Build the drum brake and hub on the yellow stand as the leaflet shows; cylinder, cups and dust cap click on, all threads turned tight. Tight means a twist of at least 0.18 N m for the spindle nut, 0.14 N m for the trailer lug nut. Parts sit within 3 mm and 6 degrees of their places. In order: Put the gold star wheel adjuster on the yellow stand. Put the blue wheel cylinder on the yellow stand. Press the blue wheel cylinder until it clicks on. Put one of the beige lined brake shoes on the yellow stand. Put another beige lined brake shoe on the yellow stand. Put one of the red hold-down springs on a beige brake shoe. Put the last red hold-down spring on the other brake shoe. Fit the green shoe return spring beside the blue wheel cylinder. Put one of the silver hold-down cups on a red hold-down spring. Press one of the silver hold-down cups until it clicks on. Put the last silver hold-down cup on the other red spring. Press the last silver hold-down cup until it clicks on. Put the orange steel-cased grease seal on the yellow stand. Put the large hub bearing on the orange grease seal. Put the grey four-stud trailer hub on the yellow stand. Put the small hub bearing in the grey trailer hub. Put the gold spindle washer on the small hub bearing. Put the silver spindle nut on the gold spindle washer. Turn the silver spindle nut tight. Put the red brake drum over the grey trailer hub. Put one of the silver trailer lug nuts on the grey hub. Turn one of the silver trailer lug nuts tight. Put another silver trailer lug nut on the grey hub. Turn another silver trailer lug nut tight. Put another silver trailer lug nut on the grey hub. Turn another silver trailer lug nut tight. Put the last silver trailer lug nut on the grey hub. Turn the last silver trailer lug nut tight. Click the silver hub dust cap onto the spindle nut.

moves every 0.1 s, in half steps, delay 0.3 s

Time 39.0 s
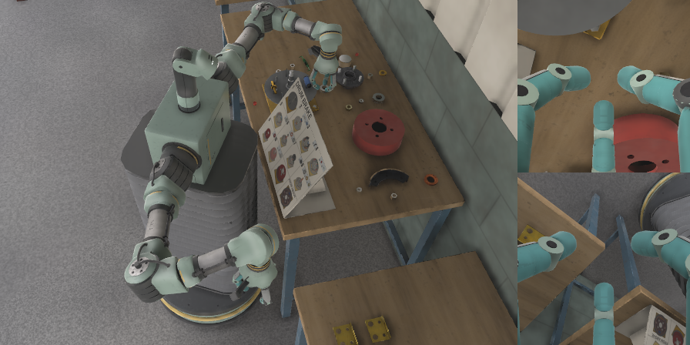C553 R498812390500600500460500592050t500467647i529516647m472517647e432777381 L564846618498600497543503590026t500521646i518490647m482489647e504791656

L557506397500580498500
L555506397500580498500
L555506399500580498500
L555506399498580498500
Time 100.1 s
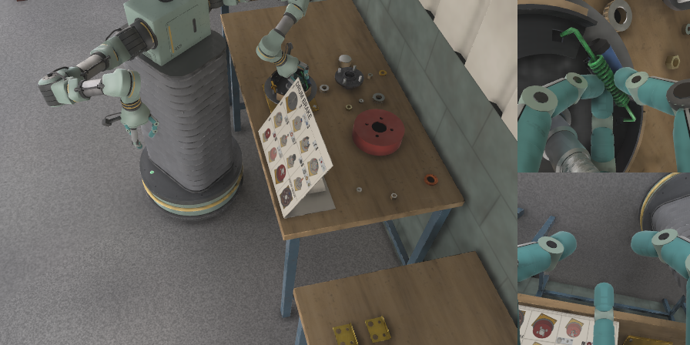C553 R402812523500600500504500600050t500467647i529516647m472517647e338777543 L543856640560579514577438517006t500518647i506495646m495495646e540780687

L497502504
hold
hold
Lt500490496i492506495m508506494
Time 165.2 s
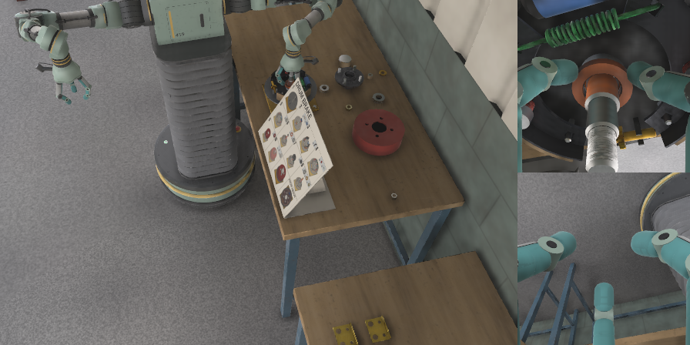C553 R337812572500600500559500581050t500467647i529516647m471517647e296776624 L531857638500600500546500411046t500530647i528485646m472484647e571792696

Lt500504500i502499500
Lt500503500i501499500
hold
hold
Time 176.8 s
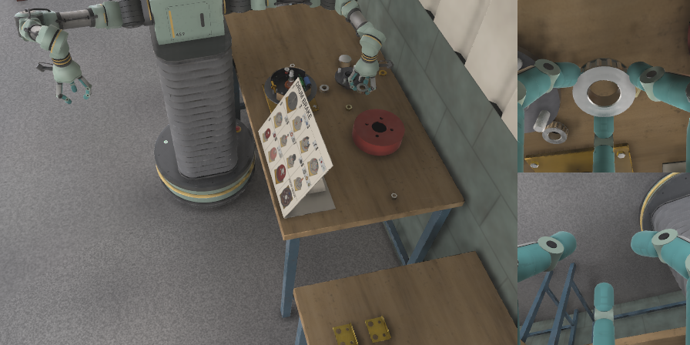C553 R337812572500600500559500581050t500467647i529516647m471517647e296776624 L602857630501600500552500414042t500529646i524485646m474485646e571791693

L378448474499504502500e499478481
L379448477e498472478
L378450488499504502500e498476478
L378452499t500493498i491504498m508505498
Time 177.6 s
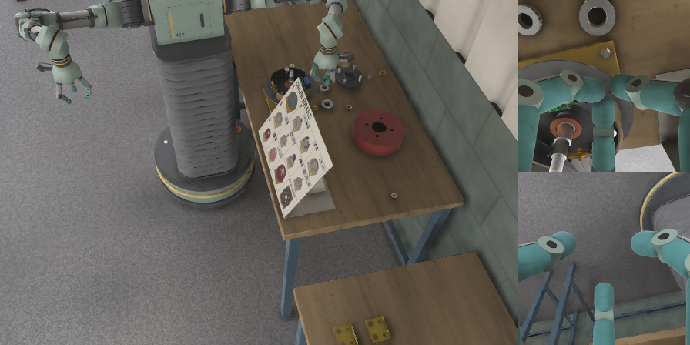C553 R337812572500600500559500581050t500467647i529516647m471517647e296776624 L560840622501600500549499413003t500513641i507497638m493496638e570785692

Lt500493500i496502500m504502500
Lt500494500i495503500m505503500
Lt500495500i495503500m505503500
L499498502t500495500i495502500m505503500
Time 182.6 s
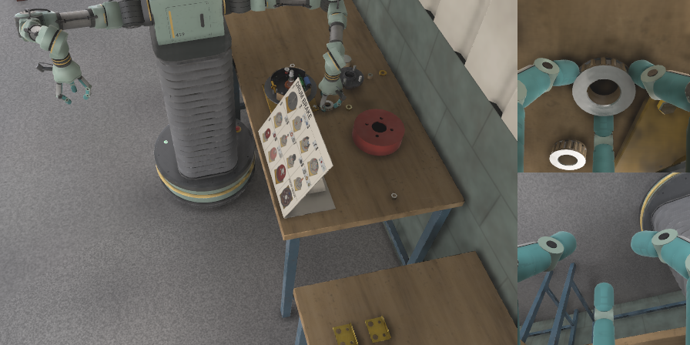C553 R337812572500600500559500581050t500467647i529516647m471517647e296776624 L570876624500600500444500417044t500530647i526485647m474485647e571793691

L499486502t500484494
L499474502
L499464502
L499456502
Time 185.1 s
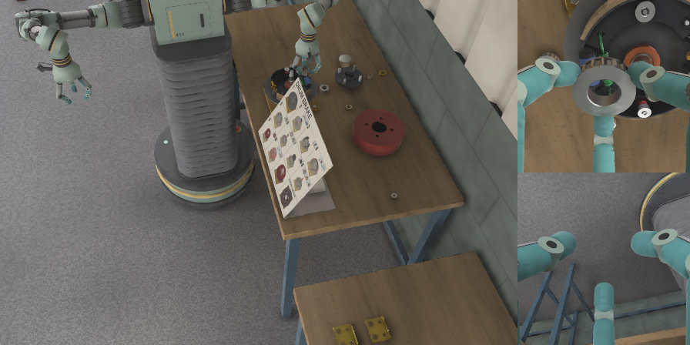C553 R337812572500600500559500581050t500467647i529516647m471517647e296776624 L542835634501600500416500445042t500529646i525486646m475485646e570785698

L493500505499502502500
hold
hold
hold
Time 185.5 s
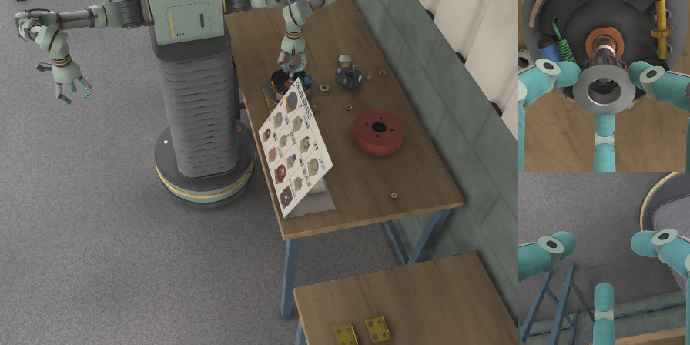C553 R337812572500600500559500581050t500467647i529516647m471517647e296776624 L531836638501600500412501453042t500529646i525485646m474486646e570784696

L502506501
L502518501
L502532501
L501544503m521510491
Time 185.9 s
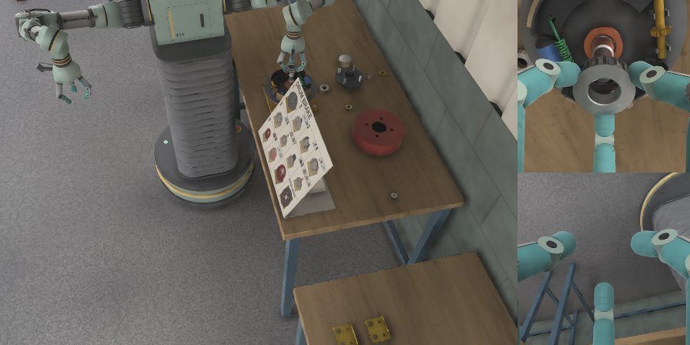C553 R337812572500600500559500581050t500467647i529516647m471517647e296776624 L531836638500600500411500454042t500529646i525485646m474486646e570784696

L501548503
L501552503
L499552502
L499552502
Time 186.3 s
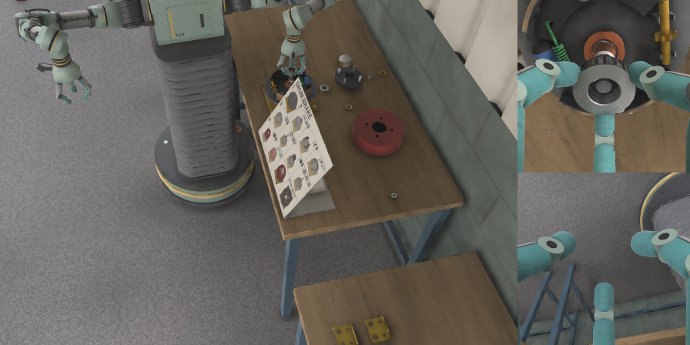C553 R337812572500600500559500581050t500467647i529516647m471517647e296776624 L531842638500600500411500454042t500529646i525485646m475486646e570787696

L499546502
L499540502
L501526503
hold
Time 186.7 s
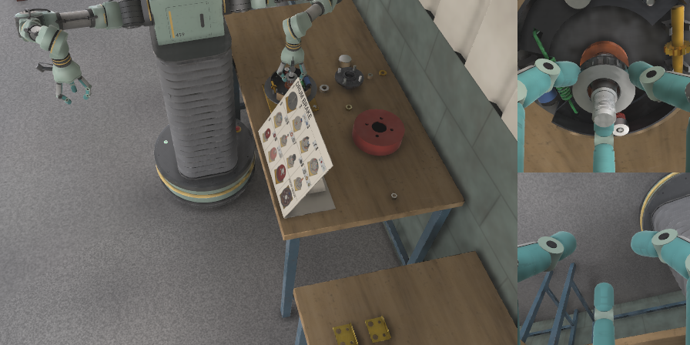C553 R337812572500600500559500581050t500467647i529516647m471517647e296776624 L531850638500600500411500454042t500529646i525485646m475486646e570788696

L499502502
hold
hold
hold
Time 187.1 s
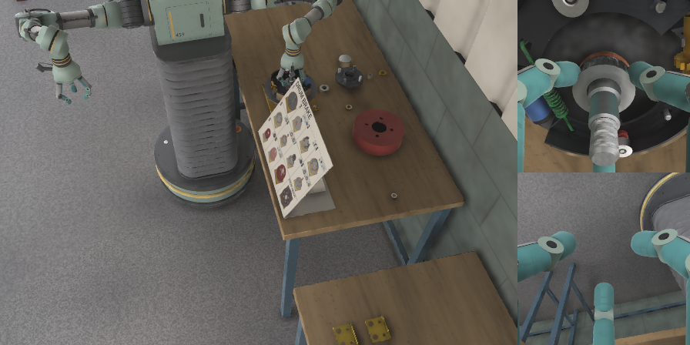C553 R337812572500600500559500581050t500467647i529516647m471517647e296776624 L531856638500600500411500454042t500529646i525485646m475486646e571790696

Lt500492497i489506496m511506496
L501496503t500499500i499500500m501500500
L501486503t500502500i501499500m499499500
L501474503t500503500i502499500m498499500
L499448502t500503500i503499500m497498500
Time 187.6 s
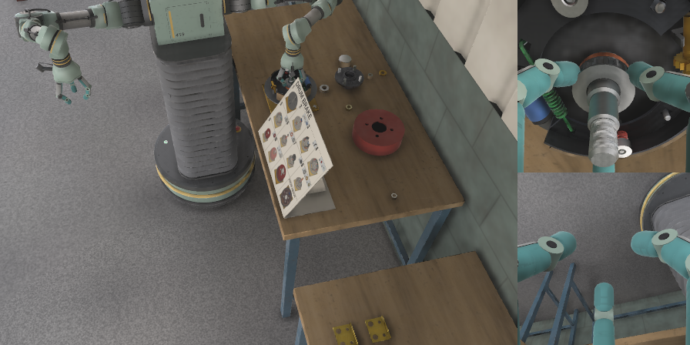C553 R337812572500600500559500581050t500467647i529516647m471517647e296776624 L531856638500600500411500454043t500529646i526485647m475485646e571790696

L501424503t500505500i505497500m495497500
L511400506500496500500i504498500
L528392510500492500500
L563416522500482500500
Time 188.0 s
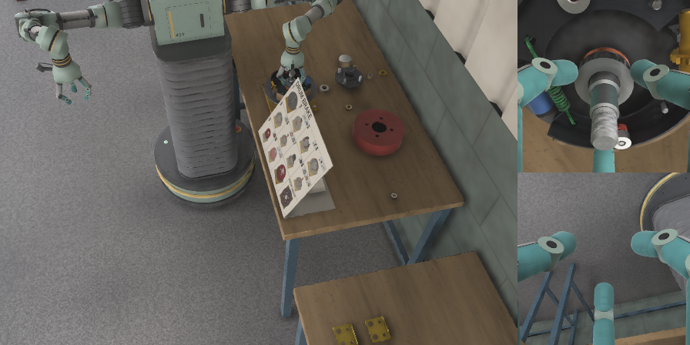C553 R337812572500600500559500581050t500467647i529516647m471517647e296776624 L532852638500600500411500454048t500532646i528484647m472484647e571789696

L597452535502474501500
L622484543502468501500
L632502546502466501500
L630520545500466500500
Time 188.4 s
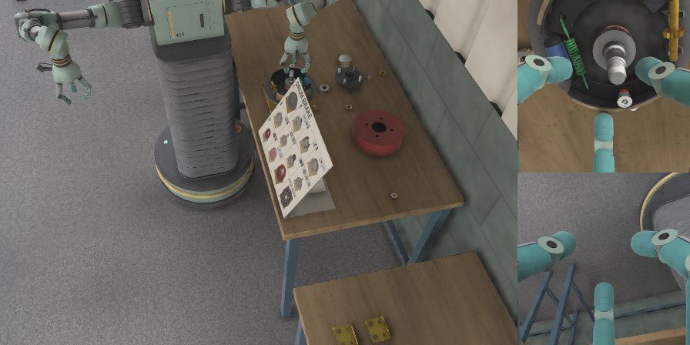C553 R337812572500600500559500581050t500467647i529516647m471517647e296776624 L536836639500600499413500450057t500537646i531482647m468481647e570787700

L628534545501466498500e486550552
L623546544501466498500e487548543
L623552542501466498500
L623556542501466498500
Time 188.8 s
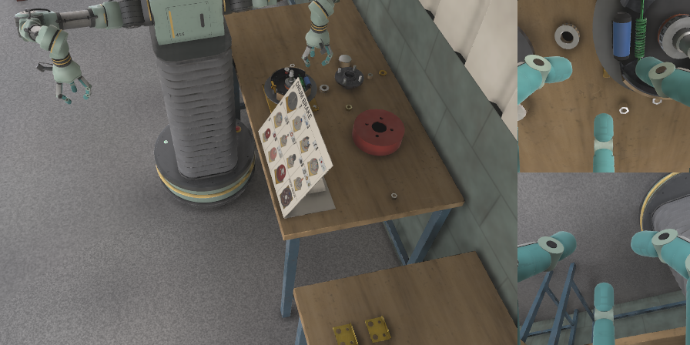C553 R337812572500600500559500581050t500467647i529516647m471517647e296776624 L557835646499600499425499434057t500537646i532482647m468481647e569796712

L620556543502466496500
L606550540502470496500
L587538532500476496500
L555524520499486497500
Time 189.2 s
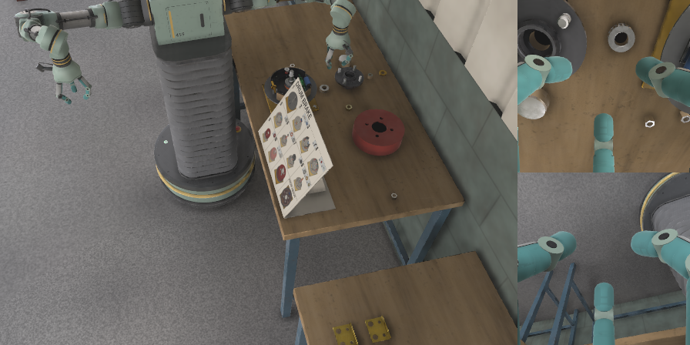C553 R337812572500600500559500581050t500467647i529516647m471517647e296776624 L581845653498600500442499419057t500537646i532482647m468481647e566804720

hold
L505502503501498498500
hold
L497496501
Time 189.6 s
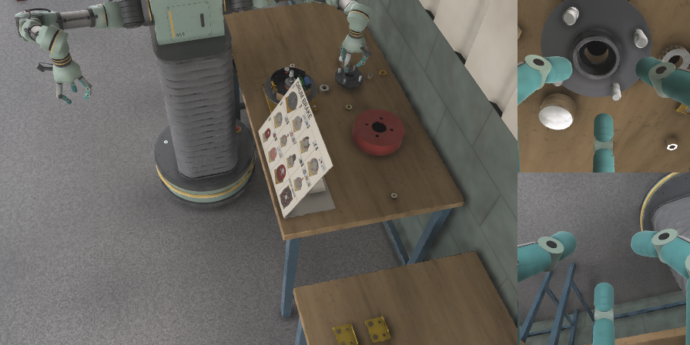C553 R338812572500600500559500581050t500467647i529516647m471517647e296776624 L595851658499600500453499412057t500537646i532482647m468481647e566805721

hold
L499502502t500508500i507496500m493496500
L499514502t500517500i515492500m486492500
L498528504t500523500i521488500m480489500
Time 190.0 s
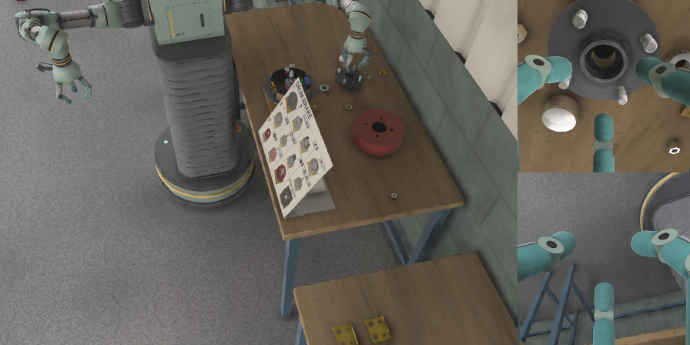C553 R337812572500600500559500581050t500467647i529516647m471517647e296776624 L595851658500600500453500412057t500537646i532482647m468481647e566804721

L498538504t500525500i523487500m477487500
L498544504t500524500i523487499m477487499
L497548501t500517500
L499546502i508495499e500500500
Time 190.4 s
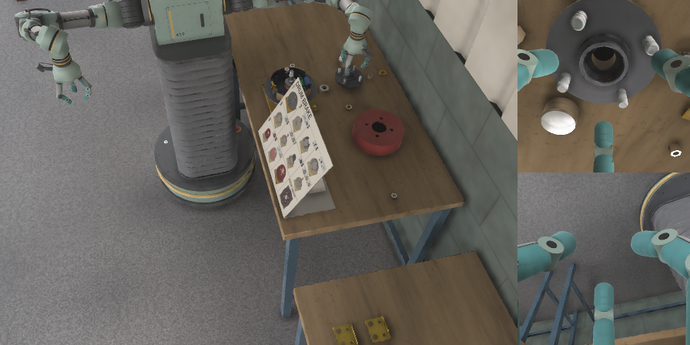C553 R337812572500600500559500581050t500467647i529516647m471517647e296776624 L595854658500600500453500412088t500553647i545474647m455474647e566805721

L499542502e501490503
L499536502
L497528501
L497518501498500499500
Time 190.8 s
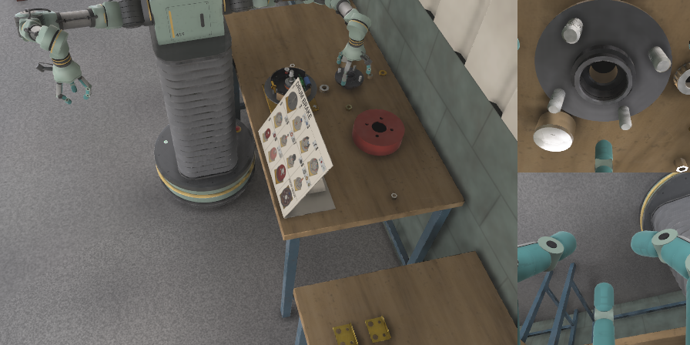C553 R337812572500600500559500581050t500467647i529516647m471517647e296776624 L595863658500600500453500412139t500578647i567461647m433461646e566805722

hold
hold
L499498502
hold
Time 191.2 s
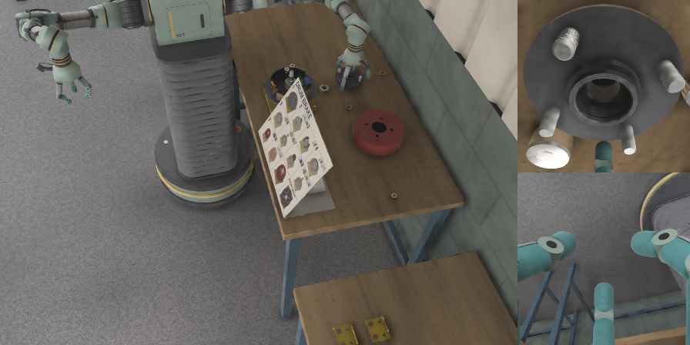C553 R337812572500600500559500581050t500467647i529516647m471517647e296777624 L595868658500600500453500412140t500578647i568461646m433461646e566805722

hold
Lt500495500i495503500m505503500
hold
Lt500496500i496502500m505503500
Lt500497500i496502500m504503500
Li496502500m505503500
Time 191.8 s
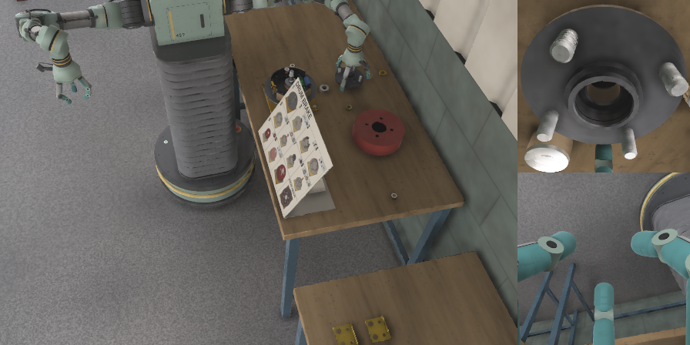C553 R337812572500600500559500581050t500467647i529516647m471517647e296777624 L595869658500600500453500412133t500575647i565463647m436463647e566805722

Lt500498500i496502500m505502500
Lt500497500i496503500m505502500
Lt500497499i496503500m501500500
Lt500496499i500501500
Lt500496500i500499500
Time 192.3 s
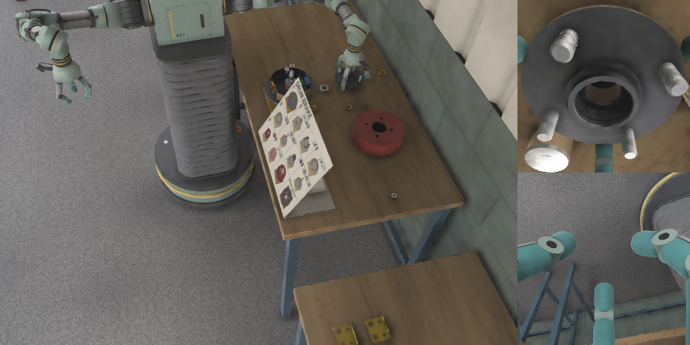C553 R337812572500600500559500581050t500467647i529516647m471517647e296777624 L595869658500600500453500412121t500571647i559466647m442467646e566805722

Lt500500501i498501500m502501500
Lt500487501i480511501m519511501
Lt500473500i463522497m537521497
Lt500463496i452528490m548528490
L499492502
L499486502t500464497
L499474502i452527490
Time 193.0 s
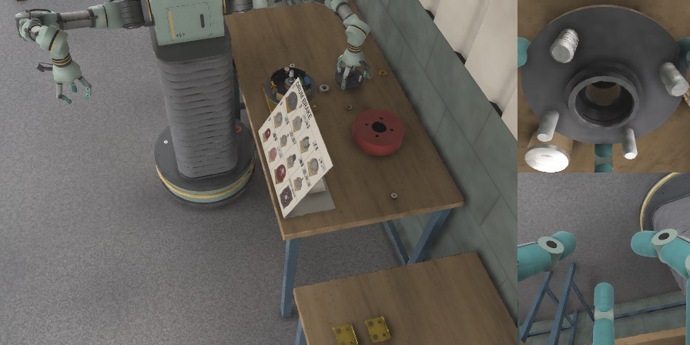C553 R337812572500600500559500581050t500467647i529516647m471517647e296777624 L595869658500600500453500412113t500565647i556468647m444468647e566805722

L498460499
L496448498
L496440500
L496440500
L496456500
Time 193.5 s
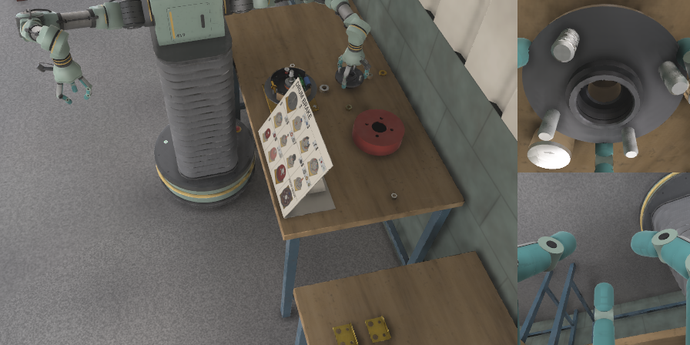C553 R338812572499600500559500581050t500467647i529516647m471517647e296777624 L596867659500600500453500412113t500565647i556468647m444468647e566805723

L497472501
hold
Li453527490m548525490
hold
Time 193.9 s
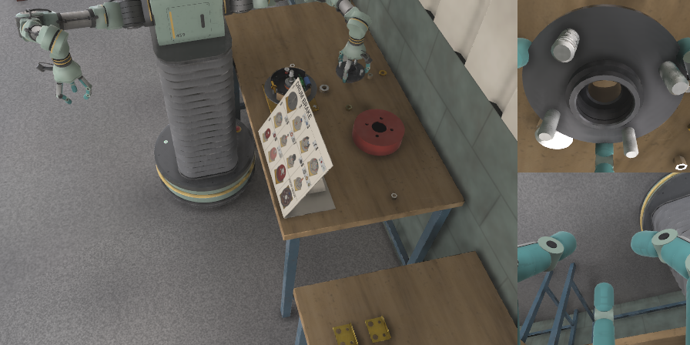C553 R338812572500600500559500581050t500467647i529516647m471517647e296777624 L595859658500600500453500412113t500565647i556468647m444468647e566803723

hold
hold
L495490502
L493490501
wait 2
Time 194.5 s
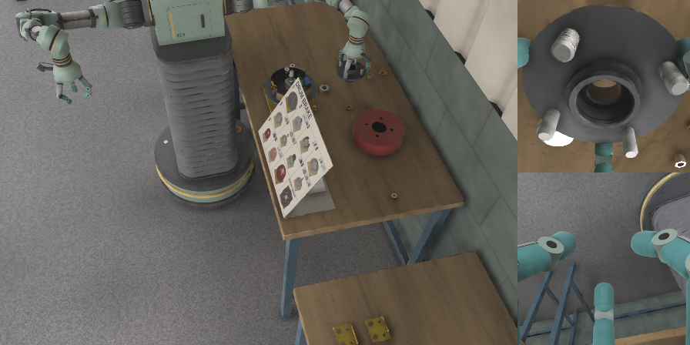C553 R338812572500600500559500581050t500467647i529516647m471517647e296777624 L596859658500600500453500412113t500565647i556468647m444468647e566803723

L497488501
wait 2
L470472493
L441452483
L408432472
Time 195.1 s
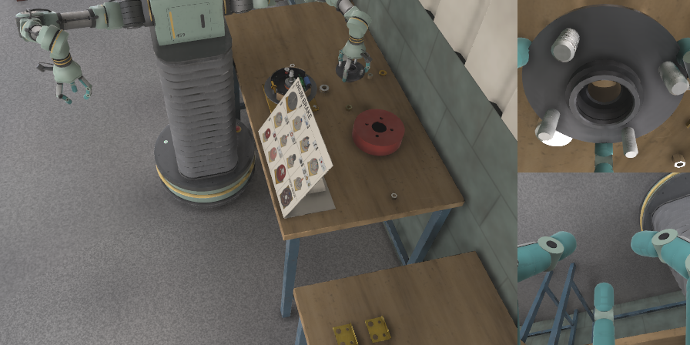C553 R338812572500600500559500581050t500467647i529516647m471517647e296777624 L595859658500600500453500412113t500565647i556468647m444468647e566803723

L393422467e505494482
L385418465
L385418465
L386420467
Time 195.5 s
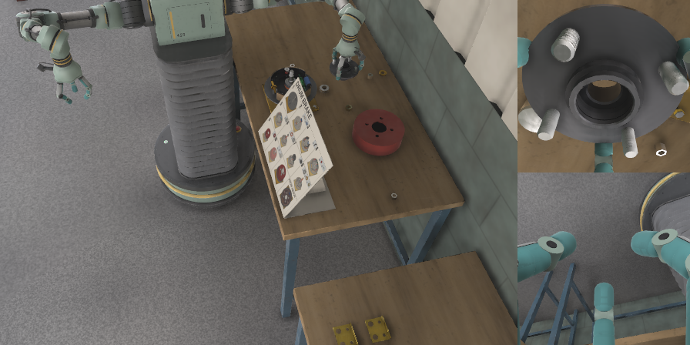C553 R338812572499600500559500581050t500467647i529516647m471517647e296777624 L585852655500600500453500412113t500565647i556468647m445468647e566803723

L384420466
L385418465
L384420464500498500500
L379430464
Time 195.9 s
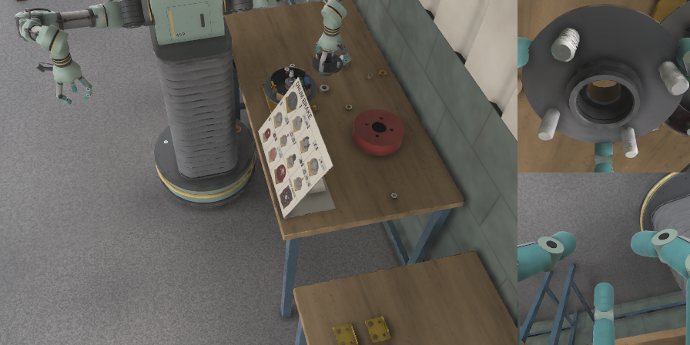C553 R338812572499600500559500581050t500467647i529516647m471517647e296776624 L564838648501600500453500412113t500565647i556468647m445468647e568798716

L379446464
L389468467
L407488474e501458433
L440496485e500474457
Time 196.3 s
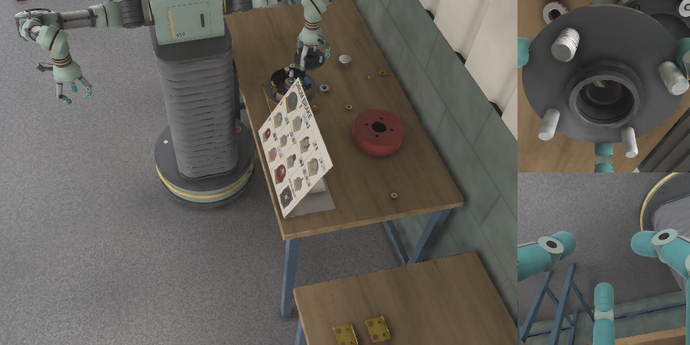C553 R338812572500600500559500581050t500467647i529516647m471517647e296776624 L546828642501600500454500411113t500565647i556468647m444468647e570791707

L471496494e500486479
Le499492493
hold
hold
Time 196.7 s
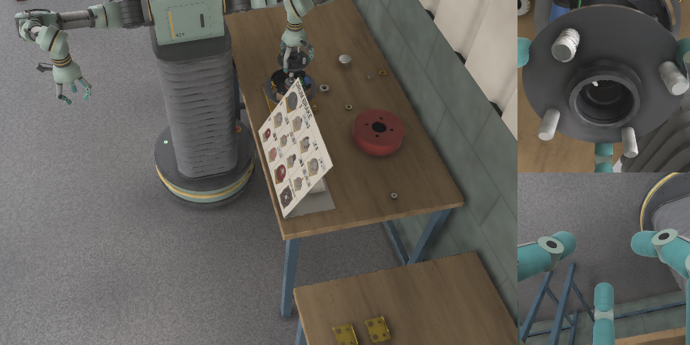C553 R337812572500600500559500581050t500467647i529516647m471517647e296776624 L531827638501600500454501411113t500565647i556468647m444468647e570784694

hold
L497500501
L499510502
L499522502
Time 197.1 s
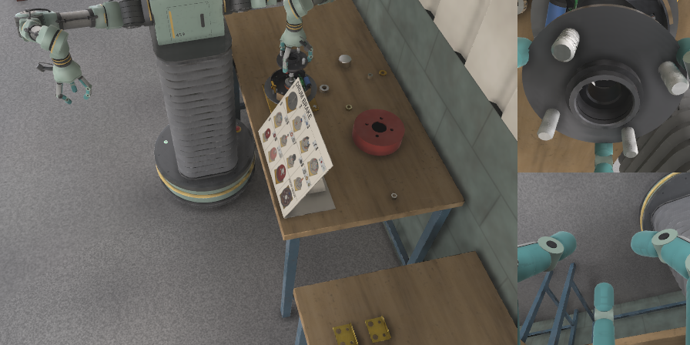C553 R338812572500600500559500581050t500467647i529516647m471517647e296776624 L531827638501600500454500411113t500565647i556468647m444468647e570783694

L499532502
L498538504499500502500
L498540504
L498538504
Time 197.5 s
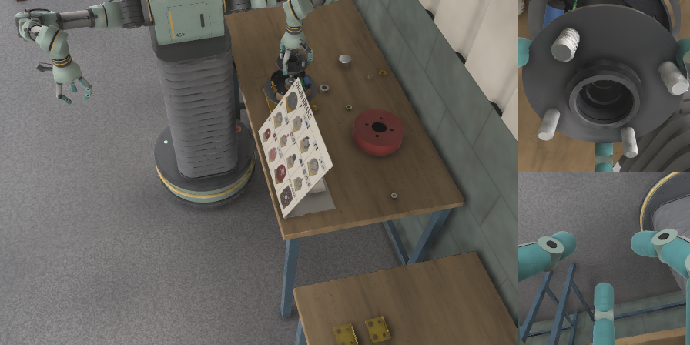C553 R337812572500600500559500581050t500467647i529516647m471517647e296776624 L531831638501600500454500411113t500565647i556468647m444468647e570784695

L498538504i452526490
L497540501
L497540501
L497536501
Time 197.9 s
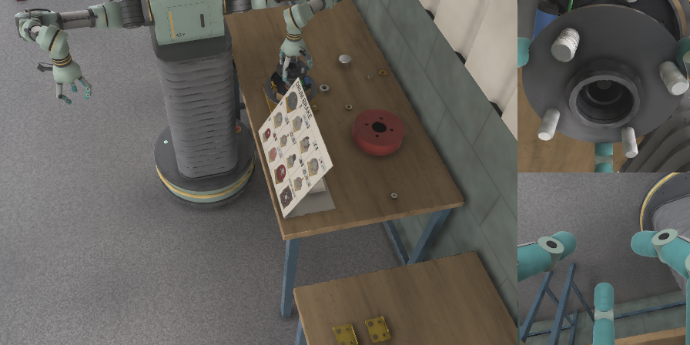C553 R338812572500600500559500581050t500467647i529516647m471517647e296776624 L531840638500600500454500411113t500565647i556468647m444468647e570788696

L498530504
L498516504
hold
hold
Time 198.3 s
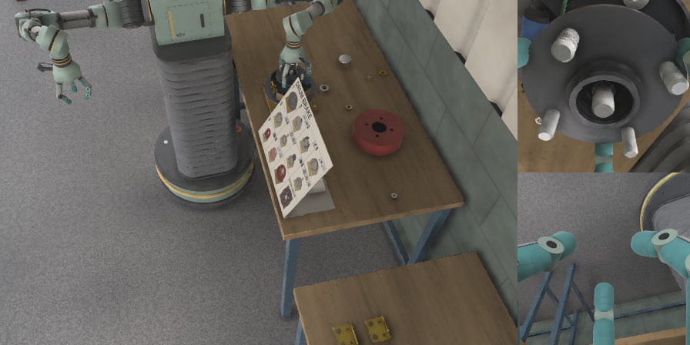C553 R338812572500600500559500581050t500467647i529516647m471517647e296776624 L531849638500600500454500411113t500565647i556468647m444468647e571790696

hold
hold
hold
hold
hold
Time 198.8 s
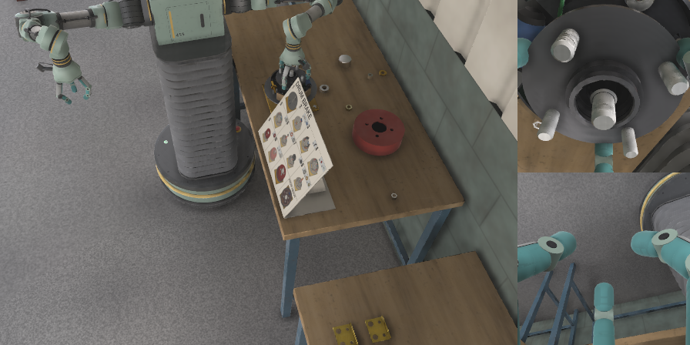C553 R337812572500600500559500581050t500467647i529516647m471517647e296776624 L531850638500600500454500411113t500565647i556468647m444468647e571791696

hold
L499498502t500480500i472515499m528515499
L499494502t500498500i497501500m503501500
L499486502t500501500i501499500m499499500
L499476502t500503500i502499500m498499500
L499458502t500503500i502499500m498499500
L503442504t500507499i505497500m495497500
L520428508500498500500t500509500i507496500m493496500
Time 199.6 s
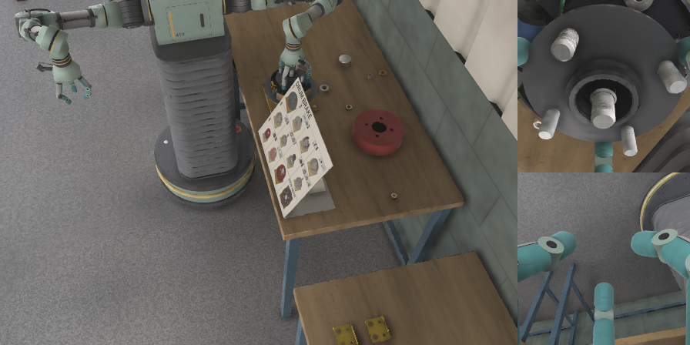C553 R337812572500600500559500581050t500467647i529516647m471517647e296776624 L531848638500600499454499411119t500567647i558466647m442466646e571790696

L544424516500494500500t500506500
L574442527500490500500
L597468535500488500500
L610496540502486501500
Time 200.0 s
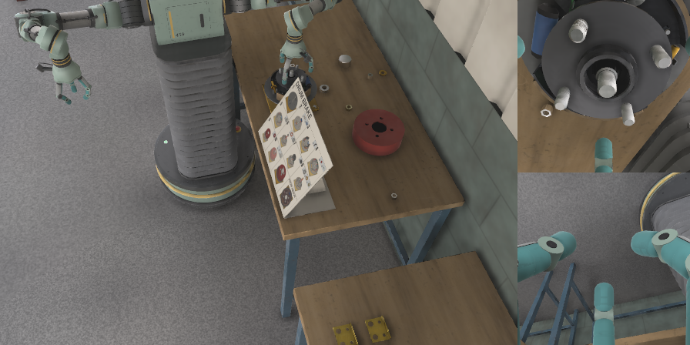C553 R337812572500600500559500581050t500467647i529516647m471517647e296776624 L533839638500600499455499411133t500576647i564463647m436463646e570789697

L614514542502486501500
L608536539501486498500
L597558535501486498500e487538550
L575582528501486498500e488534541
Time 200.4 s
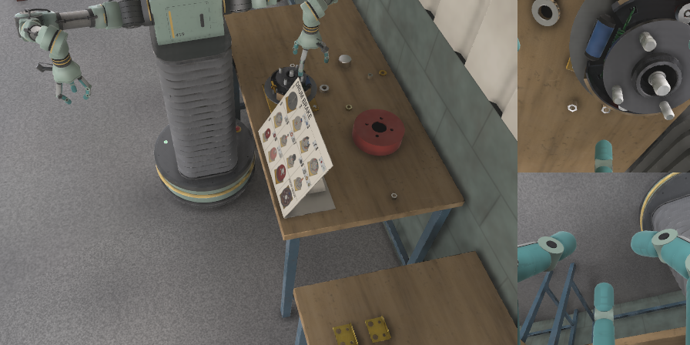C553 R337812572500600500559500581050t500467647i529516647m471517647e296776624 L549834643499600499461499408136t500577647i566462647m434462646e570793708

L555596520501486498500e490532528
L532592512
L517578507498494499500
L504550505
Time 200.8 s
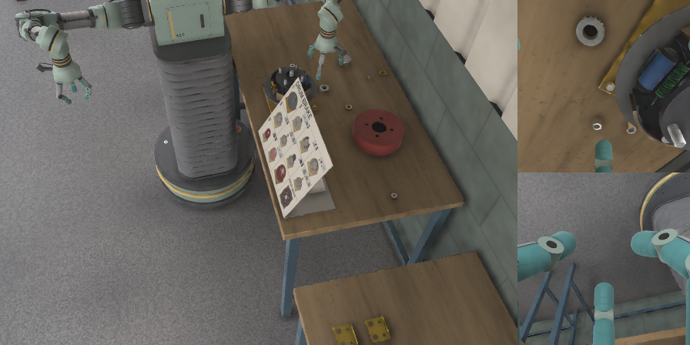C553 R337812572500600500559500581050t500467647i529516647m471517647e296777624 L566847649499600500470500405136t500577647i566462647m434462646e567800718

hold
hold
hold
hold
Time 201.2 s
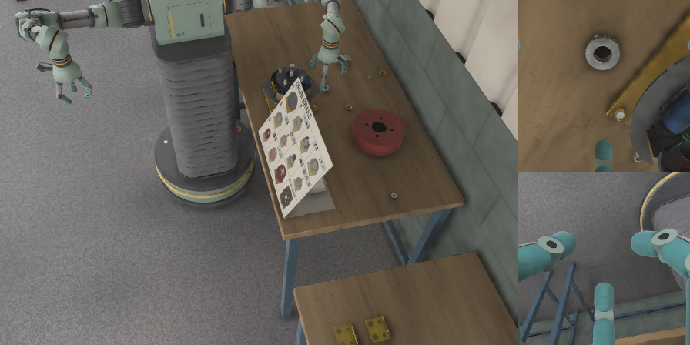C553 R337812572500600500559500581050t500467647i529516647m471517647e296776624 L569858650499600500473500404136t500577647i566462647m434462646e567802720

hold
hold
L502498501
L504498502
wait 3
